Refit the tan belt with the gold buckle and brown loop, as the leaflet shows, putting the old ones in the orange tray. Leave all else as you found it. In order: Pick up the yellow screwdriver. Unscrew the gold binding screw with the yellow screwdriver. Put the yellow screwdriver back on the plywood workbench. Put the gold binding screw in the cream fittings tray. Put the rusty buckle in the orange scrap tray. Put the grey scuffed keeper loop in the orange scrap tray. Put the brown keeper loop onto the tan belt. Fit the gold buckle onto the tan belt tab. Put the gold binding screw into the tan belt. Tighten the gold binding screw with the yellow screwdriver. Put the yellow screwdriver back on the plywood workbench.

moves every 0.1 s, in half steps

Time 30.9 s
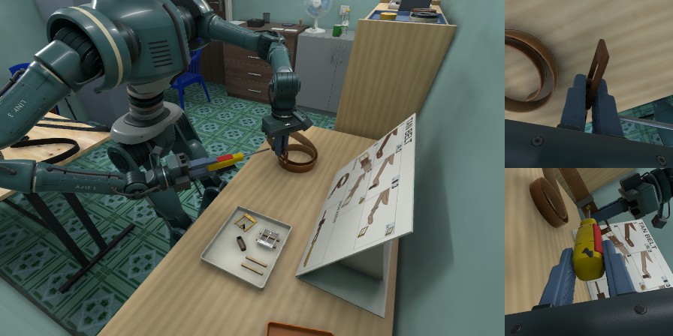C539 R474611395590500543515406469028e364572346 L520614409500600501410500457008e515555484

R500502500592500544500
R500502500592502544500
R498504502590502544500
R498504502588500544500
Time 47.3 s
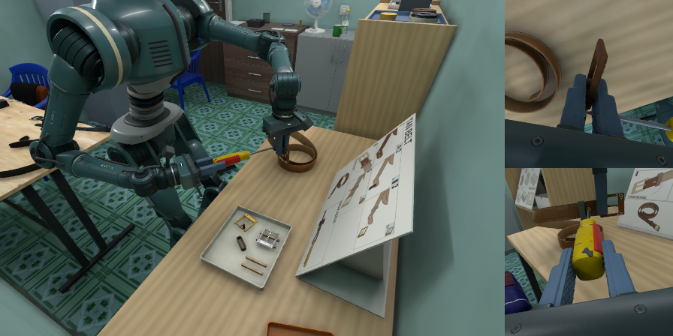C539 R478611397590500543542481411028e357603398 L521614410500600501410501457008e515555484

R504500502416498458500
R504498502416500460500
R504498502416500458500
R504498502416498458500
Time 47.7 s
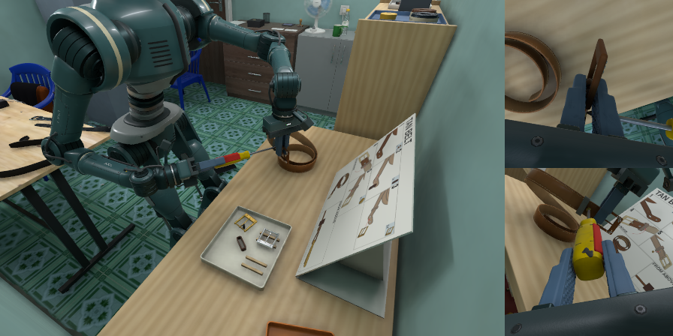C539 R478611397590500543526421444028e360605404 L521614410500600501410501457008e515555484

R504498502416498460500
R504498502437500469500
R504500504471500485500
hold
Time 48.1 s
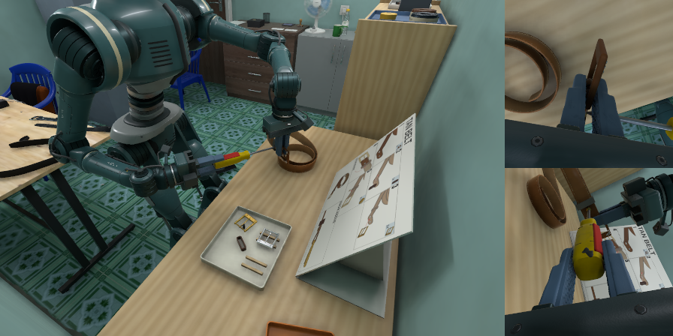C539 R478611397590500543508402483028e361606408 L521614410500600501410501457008e515555484

hold
R494500498
R488500495504500502500
R486500493516500509500
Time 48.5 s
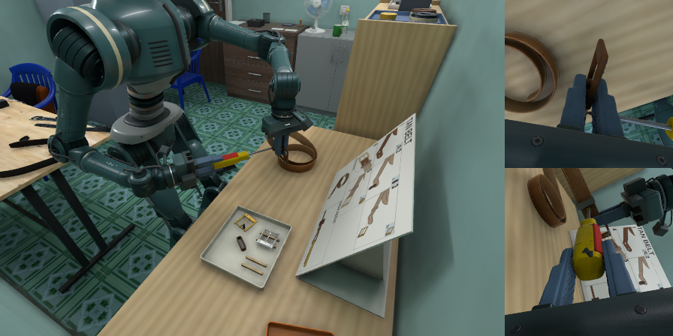C539 R478611397590500543507402484028e361605408 L521614409500600501410500457008e515555484

R484500493535500518500
R488500495561500529500
R496500500580500538500
R500500502590500542500
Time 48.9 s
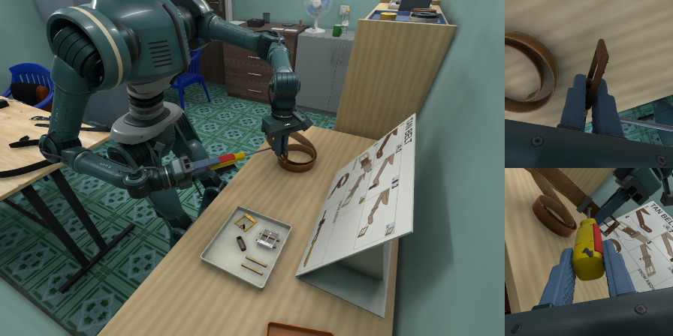C539 R475611396590500543527421444028e357603404 L520614409500600500410500457008e515555484

R500500502592502544500
R498500500590502544500
R498500500592500546500
R500500500592500544500
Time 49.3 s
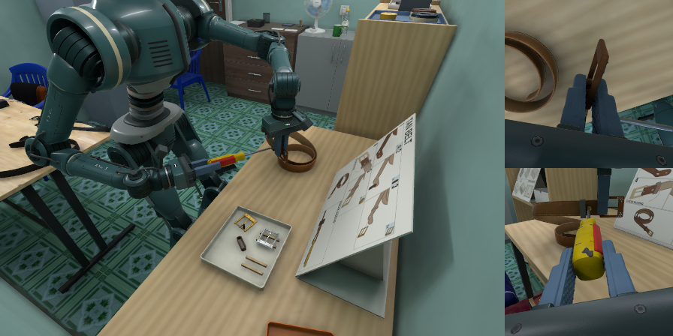C539 R475611396590500543542478412028e354600396 L520614409500600500410500457008e515555484

R500500500594502544500
R500500502592502544500
R500498502592500546500
R500498500592500544500
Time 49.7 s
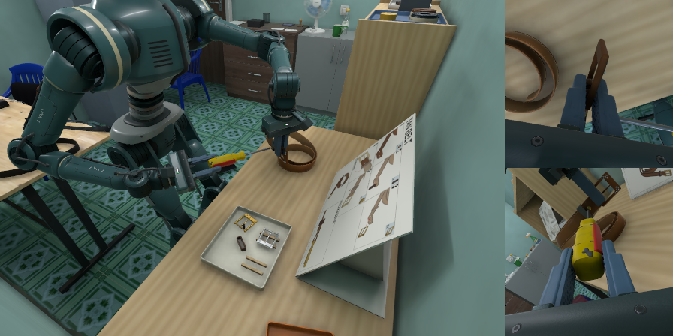C539 R475611396590500543534562429028e352596386 L520614409500600500410500457008e515555484

R498500500592502544500
R498500500592502544500
R500498500592500544500
R502498500592500544500
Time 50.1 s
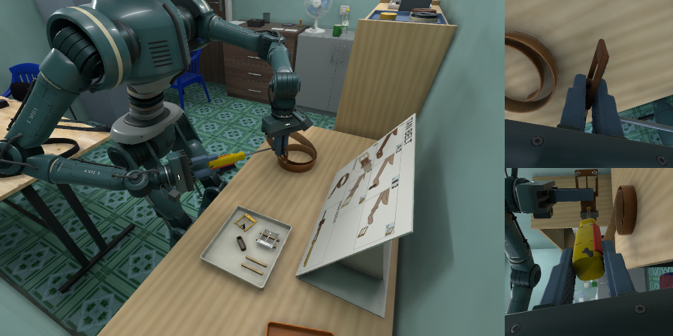C539 R475611396590500543505599491028e352591376 L520614409500600500410500457008e515555484

R500498500590500544500
R500498500590500544500
R500498500592500544500
R500498500590502544500
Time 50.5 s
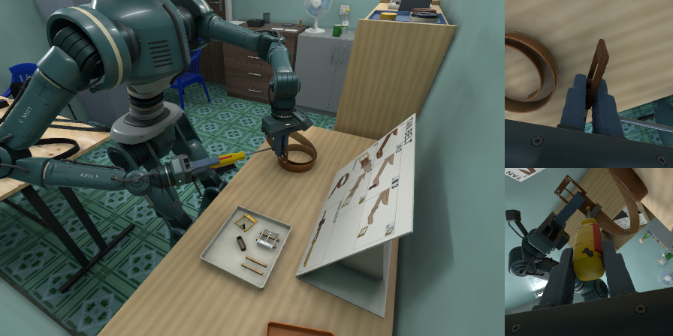C539 R475611396590500543476583550028e354587366 L520614409500600501410500457008e515555484

R500500500590502544500
R500500500592500542500
R500500498592500544500
R500498498592500544500
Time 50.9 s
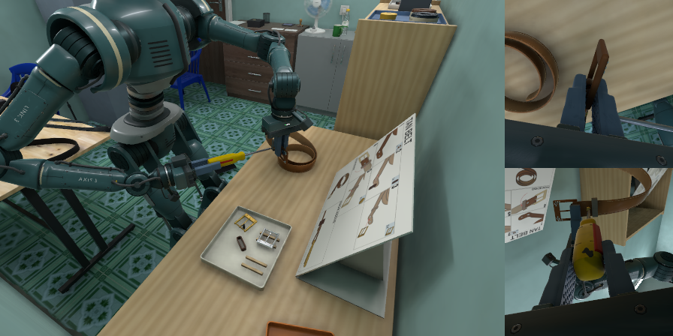C539 R475611396590500543458519589028e357582359 L520614409500600500410500457008e515555484

R500498500590500544500
R502500500590500544500
R502500500592502544500
R504500500592502544500
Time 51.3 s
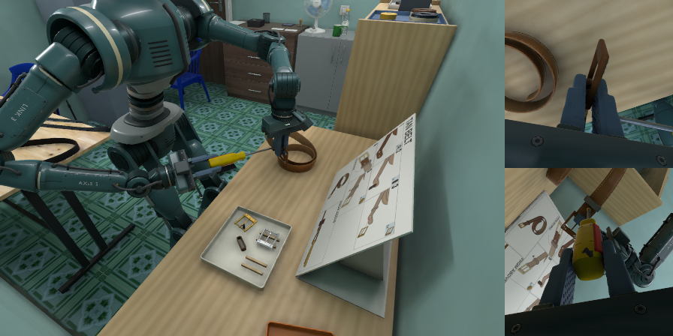C539 R475611396590500543467436569028e360578352 L520614409500600501410500457008e515555484

R504500502590500544500
R504500502590500544500
R504500500588502542500
R502500500573502533500
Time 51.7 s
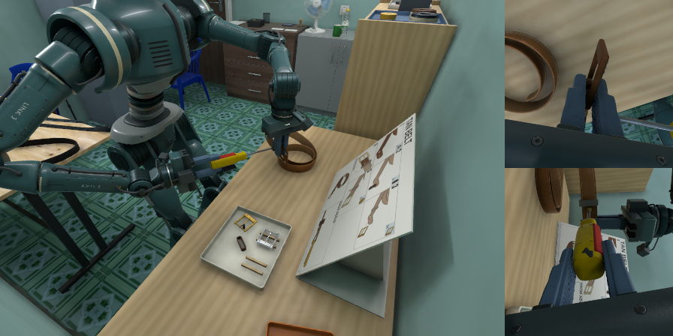C539 R476611396590501543492402518028e365574347 L520614409500600501410500457008e515555484

R502502502553500524500
R502502502527500513500
R500500500508500504500
hold
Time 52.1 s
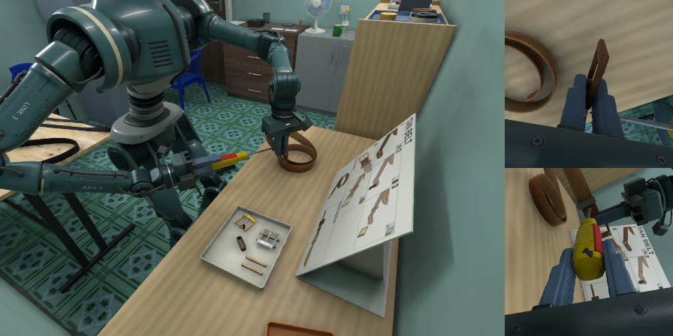C539 R476611397590500543508402484028e367574345 L520614409500600501410500457008e515555484

hold
R500498500
R502498500
R504496500
R508498502
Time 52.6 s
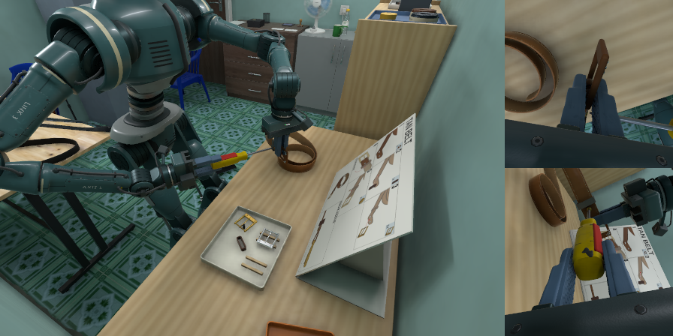C539 R477611397590500543508401485028e367573345 L520614409500600501410500457008e515555484

R510498504
R508500504
R508498504500500498500
R506498502490500494500
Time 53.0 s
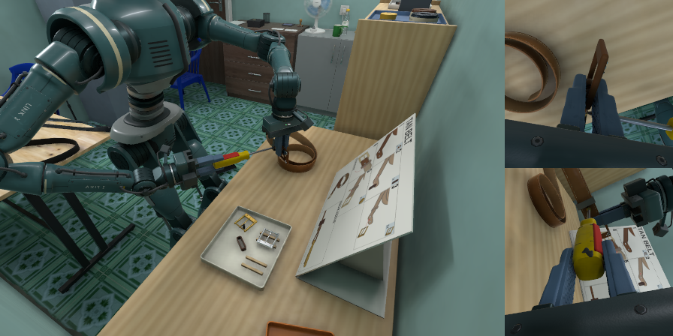C539 R478611397590500543508401485028e368575345 L521614410500600501410501457008e515555484

R502498500478500489500
R502498502467500483500
R504498502453500476500
R504498502437500469500
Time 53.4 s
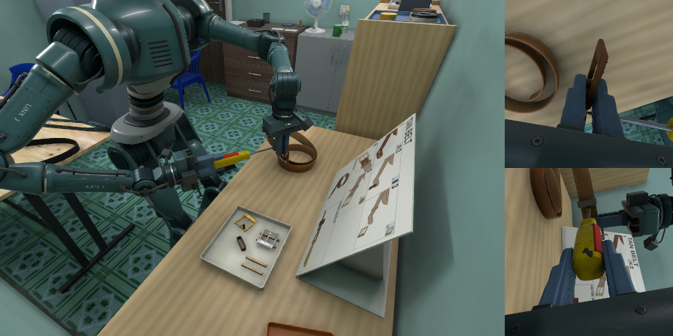C539 R478610397590500543496401510028e367576347 L521614410500600501410501457008e515555484

R502498502426500463500
R502496502418500460500
R504496502416498458500
R504498502418498458500
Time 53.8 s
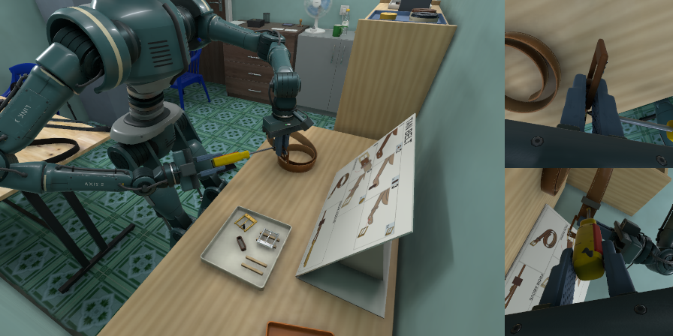C539 R478610397590501543473422557028e363579351 L521614410500600501410501457008e515555484

R504498502418500458500
R502498504416500458500
R502498504416500458500
R504498504418500458500
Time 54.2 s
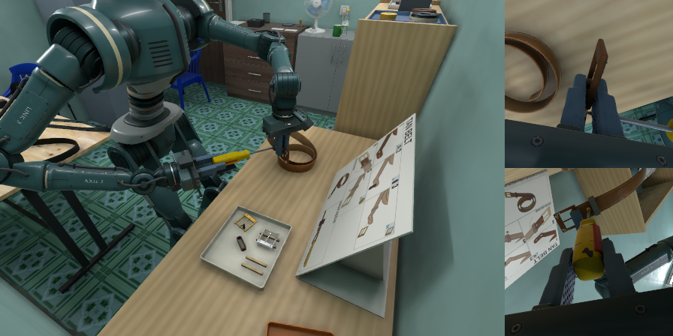C539 R478610397590500543457491590028e360583357 L521614410500600501410501457008e515555484

R504498502418500460500
R502498502418500458500
R502500502416500458500
R504498504418500458500
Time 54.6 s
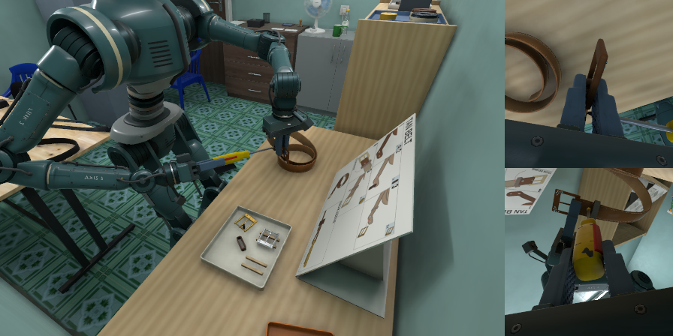C539 R478610398590500543465557574028e357587362 L521614410500600501410501457008e515555484

R504500502418500458500
R502500502418500458500
R502498502418500458500
R504498502418500458500
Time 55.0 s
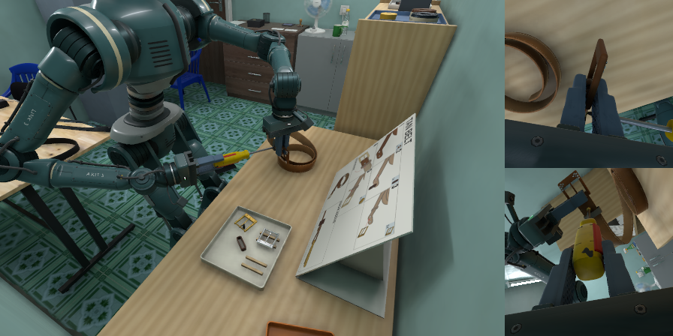C539 R478610398590500543485594531028e356590369 L521614410500600501410501457008e515555484

R504500502418500458500
R504500502418500458500
R504500502416500458500
R504500502416500458500
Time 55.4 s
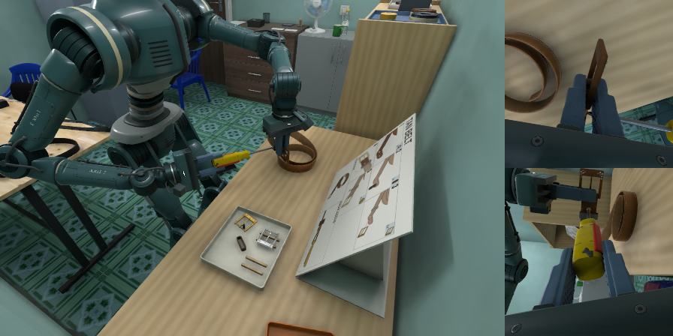C539 R478610398590500543518591462028e355595377 L521614410500600501410501457008e515555484

R502500502418500458500
R504500502418500458500
R504500502418500458500
R504498500416500458500
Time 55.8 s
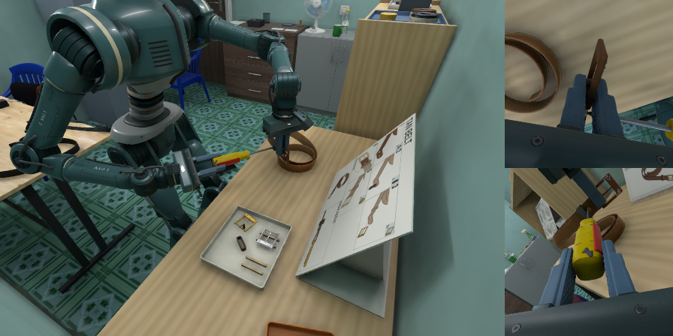C539 R478611397590500543539542418028e355599388 L521614410500600501410501457008e515555484

R504498500418500458500
R504500500418500458500
R504498502418500458500
R506498502433500467500
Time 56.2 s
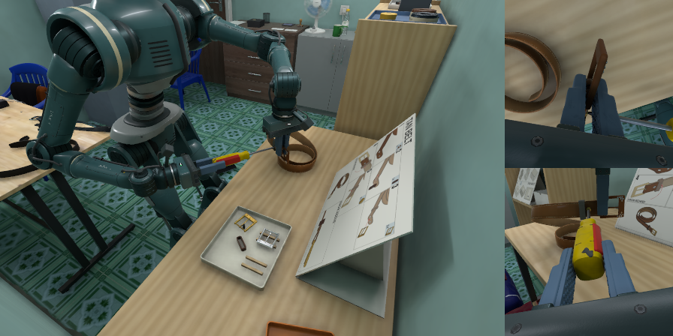C539 R478611397590500543542473413028e357602396 L521614410500600501410501457008e515555484

R506498502467500483500
hold
hold
R496498498
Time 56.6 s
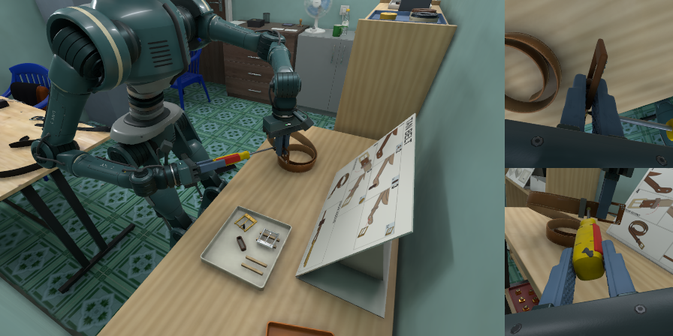C539 R478611397590500543539458418028e357603398 L521614410500600501410501457008e515555484

R490498496
R482502491
R478504489
R480506489
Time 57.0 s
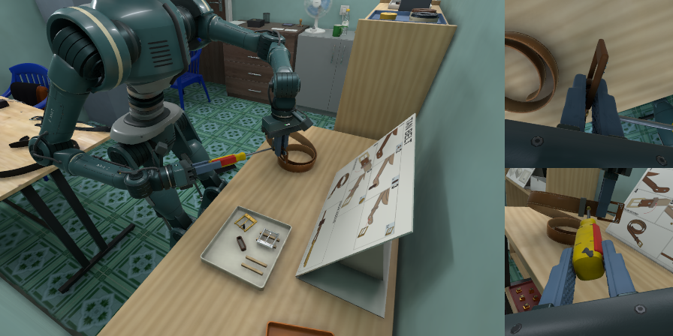C539 R475611396590500543539458418028e355601399 L520614409500600500410500457008e515555484

R488506491
hold
R498502500
hold
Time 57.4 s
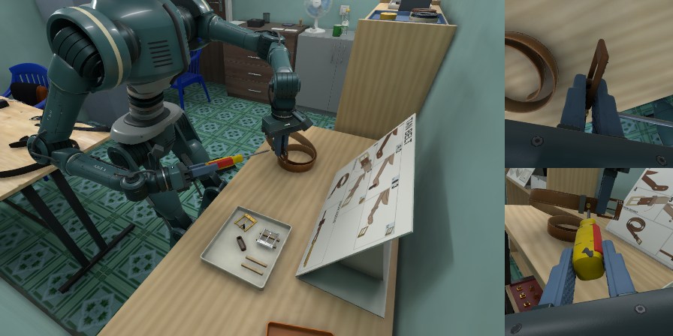C539 R473612394590500543539458418028e354601400 L520614409500600500410500457008e515555484

hold
hold
R499500488502502500500
R493500472506504502500
R486500445512514505500
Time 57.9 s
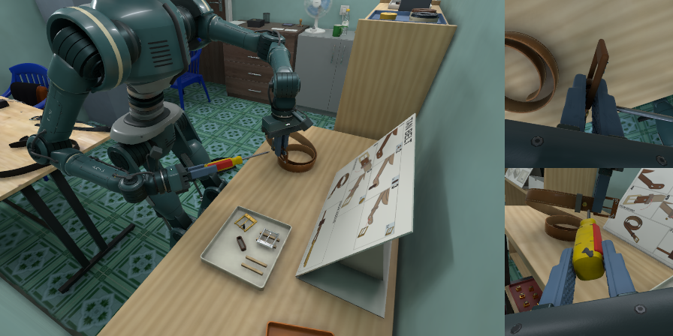C539 R473612391591500541538460417028e354601399 L520614409500600500410500457008e515555484

R479502423518526507500
R472504405522540505500
R467506390524552503500
R465508384524560503500
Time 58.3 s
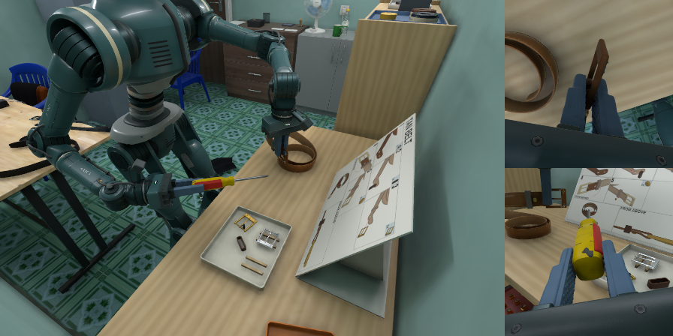C539 R466613371599499514513476404028e351599406 L520614409500600500410500457008e515555484

R461510382524564501500
R465518386522558497500
R473530393518548497500
R484542397514538497500
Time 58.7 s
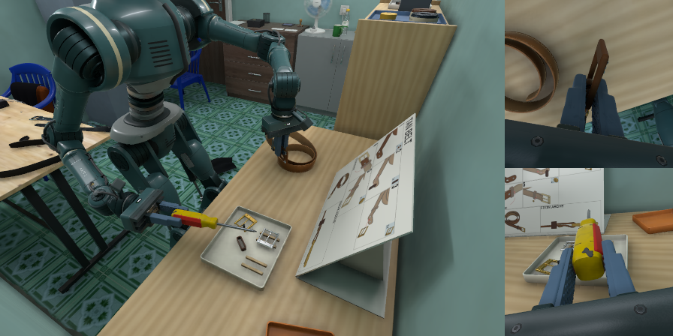C539 R459617346596500472472492404028e356602415 L520614409500600500410500457008e515555484

R492552406510528496500
R497556420508518498500
R501556434506514498500
R502548456
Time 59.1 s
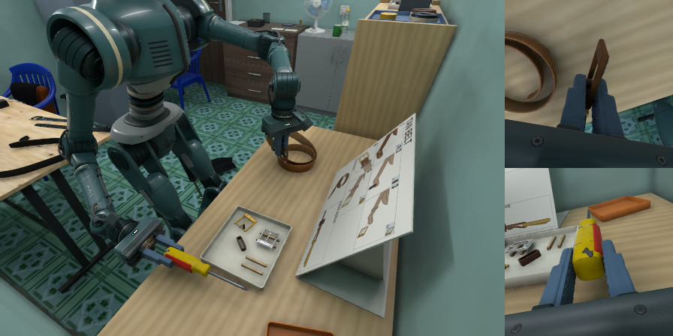C539 R458628330591500459459499409028e367609411 L520614409500600500410500457008e515555484

R503538474502506500500
R503526488
R500516498
hold
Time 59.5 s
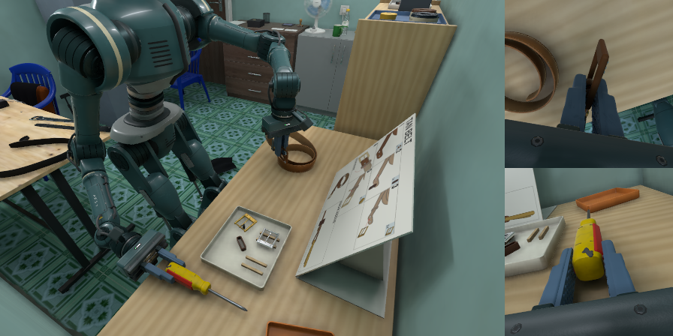C539 R458636324589500455455500411028e372611410 L520614409500600501410500457008e515555484

hold
R500500500
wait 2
R500502500
R500504500
